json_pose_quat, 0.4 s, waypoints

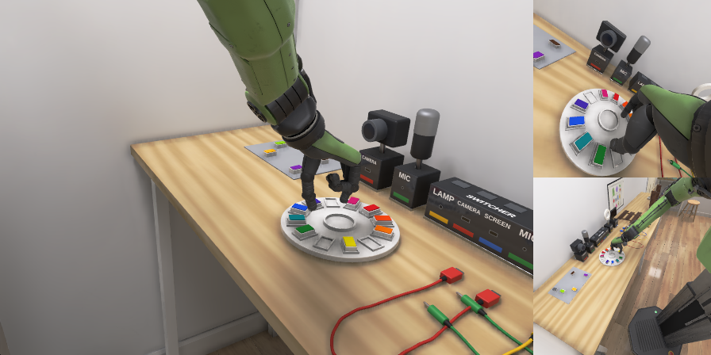R 290 -501 924, 3 -3 -100, 75 -66 4, 29, tips 15 16 124, 15 78 126, 6 43 74, -10 40 66. Base. Camera -338 -661 1245, 84 37 -41, 42 -91 3
{"arm": {"position": [0.290, -0.501, 0.924], "rotation": [0.020, 0.910, 0.413, 0.008], "gripper": 0.029, "thumb": [0.015, 0.016, 0.124], "index": [0.015, 0.078, 0.126], "middle": [0.006, 0.043, 0.074], "ring": [-0.010, 0.040, 0.066]}, "base": [0.000, 0.000, 0.000]}

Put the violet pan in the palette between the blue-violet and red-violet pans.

{"arm": {"position": [0.302, -0.510, 0.930], "rotation": [0.056, 0.936, 0.345, -0.040], "gripper": 0.030, "thumb": [0.015, 0.015, 0.124], "middle": [0.006, 0.043, 0.075]}}
